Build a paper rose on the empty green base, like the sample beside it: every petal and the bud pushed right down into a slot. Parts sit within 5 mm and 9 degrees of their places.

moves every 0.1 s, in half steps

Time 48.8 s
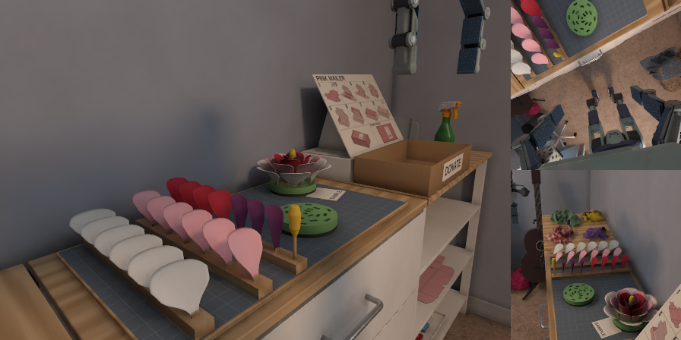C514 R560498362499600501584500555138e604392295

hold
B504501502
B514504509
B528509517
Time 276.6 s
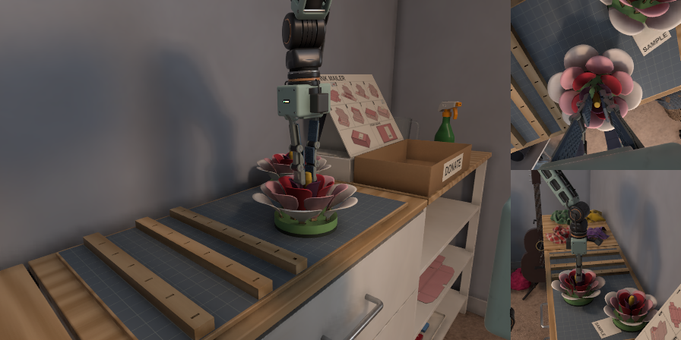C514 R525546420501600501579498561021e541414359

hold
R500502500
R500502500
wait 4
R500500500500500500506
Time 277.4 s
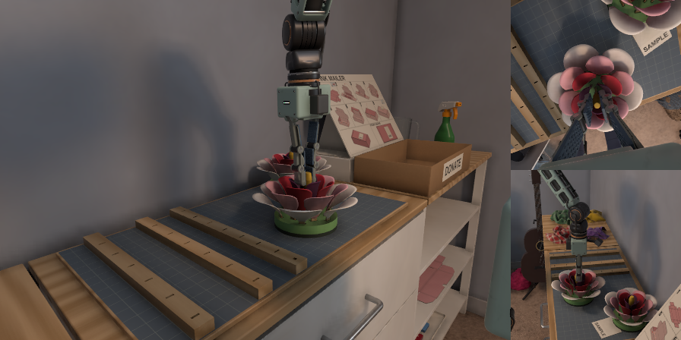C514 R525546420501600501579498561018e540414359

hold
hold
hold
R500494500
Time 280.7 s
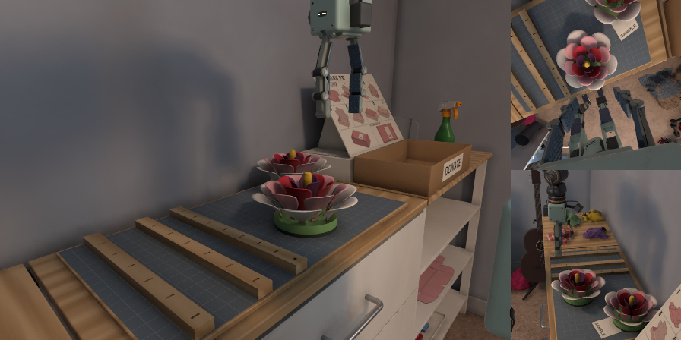C514 R539510406501600501579498561080e558395332

hold
hold
hold
hold
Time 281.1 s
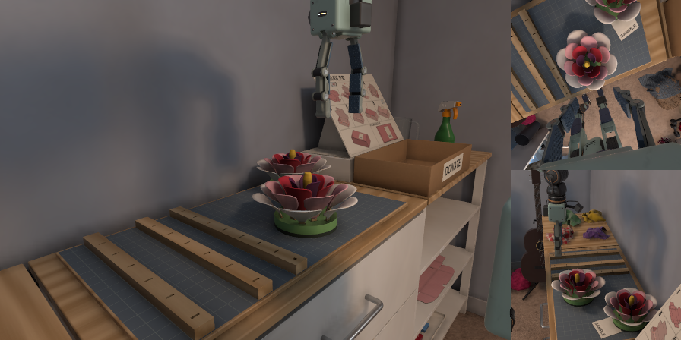C514 R539510406501600501579498561080e558395333

done
